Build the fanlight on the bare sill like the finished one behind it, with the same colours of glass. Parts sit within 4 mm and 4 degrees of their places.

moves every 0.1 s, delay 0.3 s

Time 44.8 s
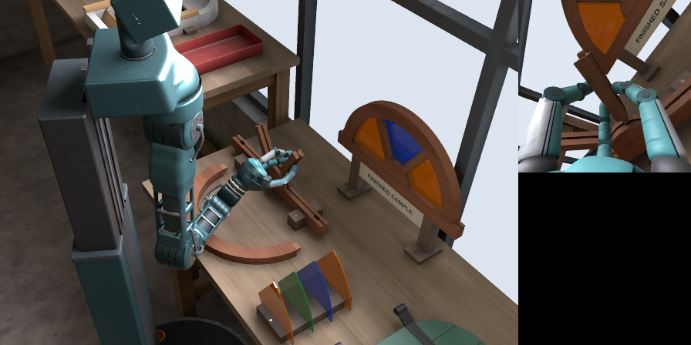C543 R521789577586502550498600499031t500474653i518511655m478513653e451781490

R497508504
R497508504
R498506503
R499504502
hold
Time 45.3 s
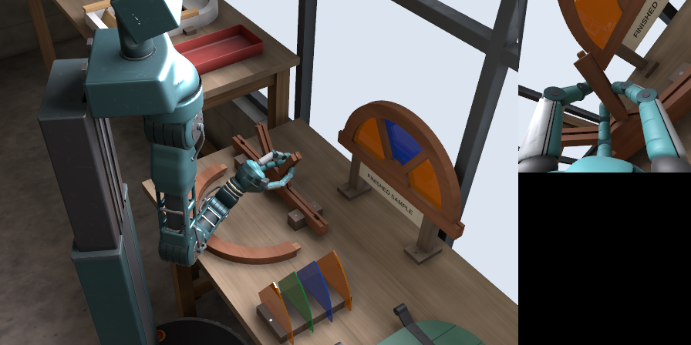C543 R520794579587502550498600499031t500474653i518511655m478513653e453782493

hold
Rt500487500i508505500m491505500
Rt500488499i507504499m492504499
Rt500489498m493504498
Rt500492499i508505499m492505499
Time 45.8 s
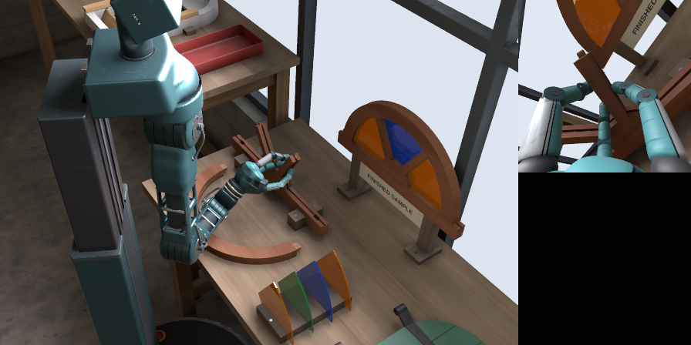C543 R519795580587502550498600499032t500474653i518511655m478512653e453782494

Rt500498500i508505499m495503500
Rt500501501m497502501
Rt500503501m500500501
hold
Rt500502500
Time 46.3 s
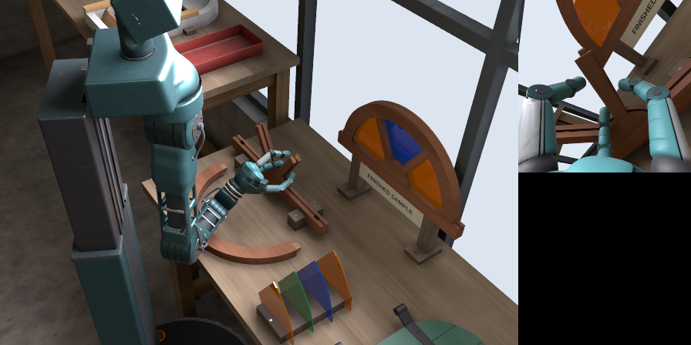C543 R519796580587502550498600499058t500460652i530517653m467519652e453782494

Rt500501500
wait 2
R493500496
R486500492
R480499489
R480499487500501501500
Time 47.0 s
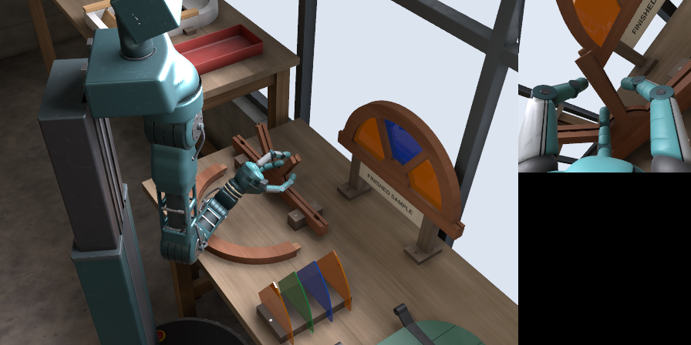C543 R519795580587502550498600499058t500463653i532519653m468519652e453782494

R487501483501503504500
R498504479502506507500
R510506477502509511500
R519507477503510513500
R524508479504511514500
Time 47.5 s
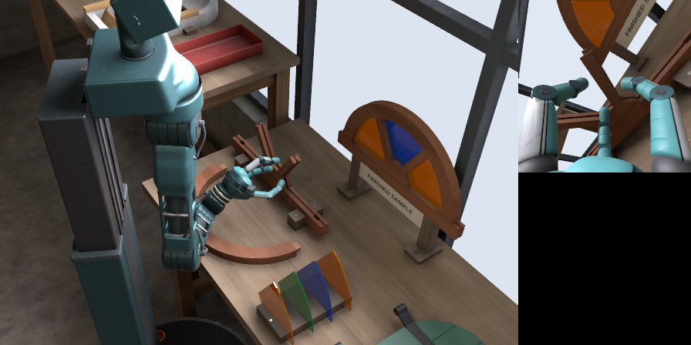C543 R511795574587504548496600500058t500463653i532519653m468519652e454781487

R525508482504512514500
R527508485503512514500
R530507487504513514500
R533505489504513514500
R535502490504513513500
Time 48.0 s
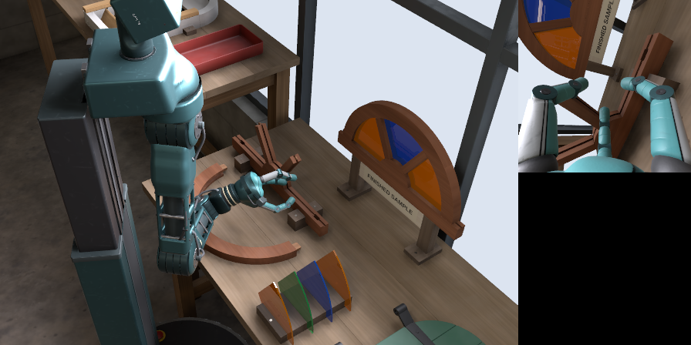C543 R522800561592524531472595509058t500463653i532519653m468519652e452780484

R536500490505513513500
R536498490505513513500
R535495491505513513500
R535493491505512513500
R535491491505512514500
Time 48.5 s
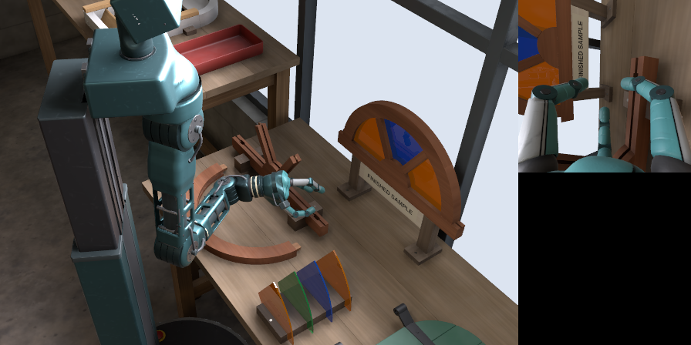C543 R540803555588545513453585525058t500463653i532519653m468519652e450782492

R535489491505511514500
R534487490505511515500
R534486489505511515500
R534485489505510514500
R532485488505510514500
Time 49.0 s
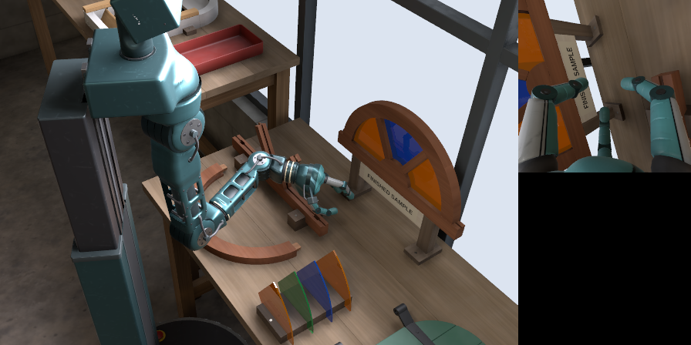C543 R558799550576565501441568543058t500463653i532519653m468519652e459782507

R528486488505508513500
R523487490504506511500
R517491492503505508500
R511493495502504505500
R505496497
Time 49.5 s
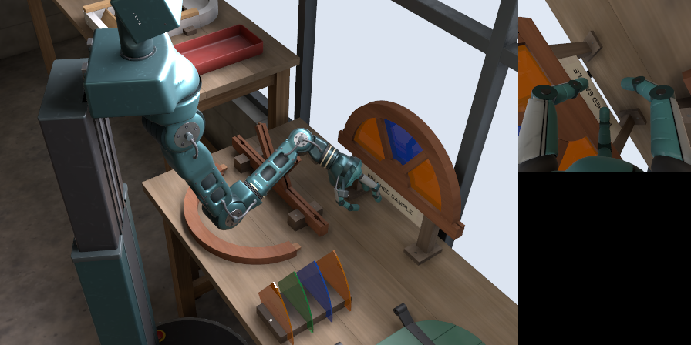C543 R574792544556582496435547559058t500463653i532519653m468519652e478778520

hold
R500500500
hold
B499500500
B491500500
B477500500
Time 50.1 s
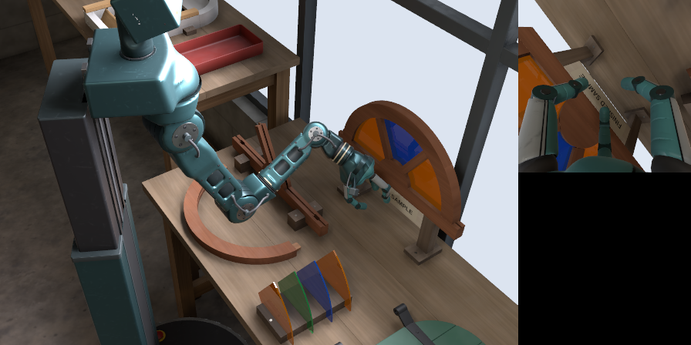C543 R578790542551586496435542563058t500463653i532519653m468519652e486775523

B461500501
B449500502
B443500502
B444500502
B450500502
